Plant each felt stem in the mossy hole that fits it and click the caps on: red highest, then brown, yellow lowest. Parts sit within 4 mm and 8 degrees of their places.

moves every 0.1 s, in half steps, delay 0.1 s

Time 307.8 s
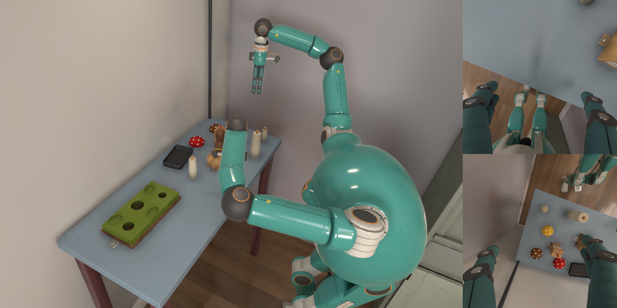C538 R538649566500600500487500401126t500425646i512574647m488574647e608613551 L514702464500600499513501599126t500575645i512426647m488426647e514656391

hold
R503490499e504488493 L500490500
R505472498501500503500e509462482 L500470500501500503500e510470498
R507454499e514438474 L502452501e519448499
R507446499501500503500e509428471 L503446499501500503500e526438498
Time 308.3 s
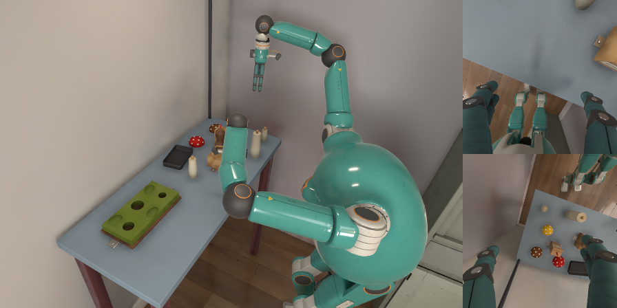C538 R540643566498600500487500401126t500425646i512574647m488574647e610606548 L514695464499600500513501599126t500575645i512426647m488426647e516650391

R503454499e501432469 L501456498e530444498
R495472502e493440471 L500472500e531454501
R487494502499500497500e482460474 L497496501500500496500e521476502
R490510502498500495500e481484485 L496512500
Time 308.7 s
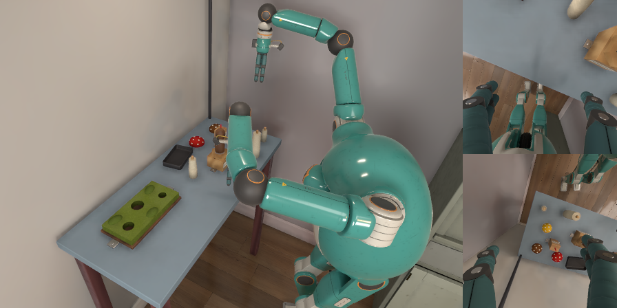C538 R540635566498600501487500401126t500425646i512574647m488574647e610595543 L514688464498600500513501599126t500575645i512426647m488426647e521641391

R495512502 L498514499499500497500
hold
R503494499501500503500
hold
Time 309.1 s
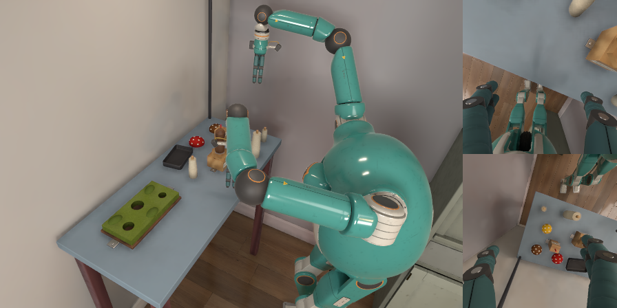C538 R538637566500600500487500401126t500425646i512574647m488574647e607593541 L514690464500600499513501599126t500575645i512426647m488426647e522640391

hold
R499500502
hold
hold
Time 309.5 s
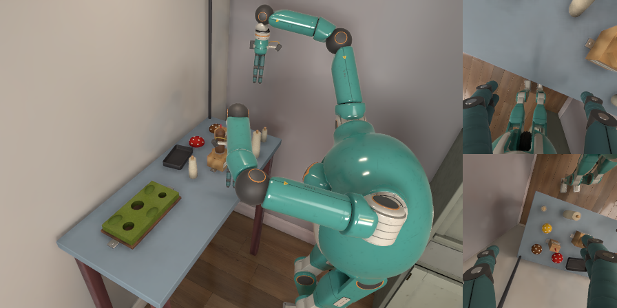C538 R538637566500600500487500401126t500425646i512574647m488574647e608593541 L514690464500600499513501599126t500575645i512426647m488426647e522640391

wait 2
B501501499
B503504497
B505508495
B508512492
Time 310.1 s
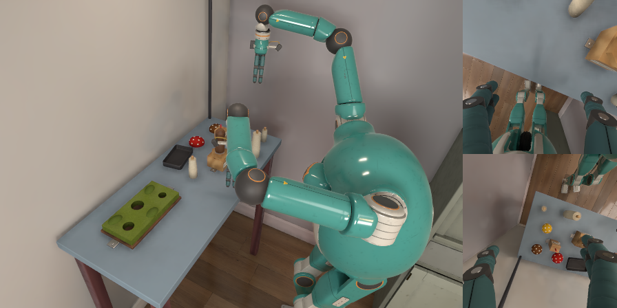C538 R539637566499600500487500401126t500425646i512574647m488574647e607593540 L513690464500600499513501599126t500575645i512426647m488426647e522640391

B511516489
B514519486
B517523483
B519526481
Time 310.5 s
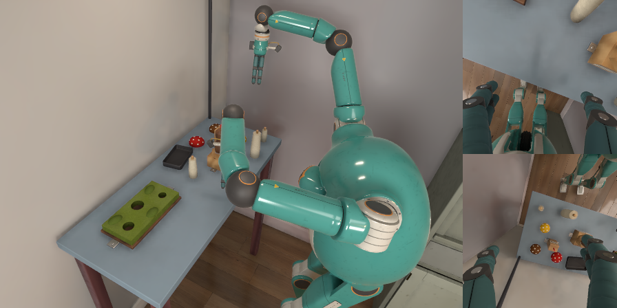C538 R537637563499600500483500401126t500425646i512574647m488574647e606593535 L509690461500600499516501599126t500575645i512426647m488426647e515640388

B521529479
B522530478
B524533476
B525534475
